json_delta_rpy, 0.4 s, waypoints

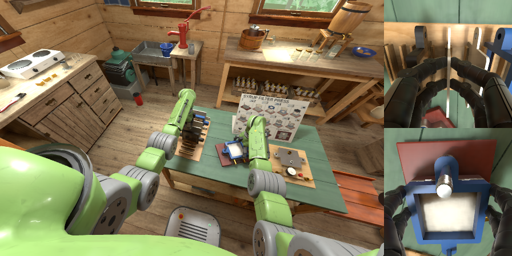R 578 -196 70, 0 0 -100, -91 -41 0, 114, tips 18 -66 148, 18 64 148, -18 64 148, -18 -65 148. L 629 175 126, 0 0 -100, 100 -6 0, 0, tips 18 8 146, 18 -6 146, -18 -6 146, -18 8 146. Base. Camera 107 18 835, 58 14 -80, 24 -97 0

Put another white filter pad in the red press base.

{"right": {"position": {"x": -0.5, "y": -0.2, "z": 0.7}, "grip": 0.93, "thumb": {"thumb_x": 0.0, "thumb_y": -2.2, "thumb_z": -0.2}, "index": {"index_x": 0.0, "index_y": 1.2, "index_z": 0.0}, "middle": {"middle_x": 0.0, "middle_y": 1.3, "middle_z": 0.0}, "ring": {"ring_x": 0.0, "ring_y": -2.2, "ring_z": -0.2}}, "left": {"position": {"x": -0.5, "y": -1.3, "z": 26.0}, "rotation": {"roll": 0.1, "pitch": -0.2, "yaw": 0.0}, "thumb": {"thumb_x": 0.0, "thumb_y": -33.5, "thumb_z": -23.8}, "index": {"index_x": 0.0, "index_y": 44.8, "index_z": -38.8}, "middle": {"middle_x": 0.0, "middle_y": 44.6, "middle_z": -38.7}, "ring": {"ring_x": 0.0, "ring_y": -44.5, "ring_z": -36.5}}}
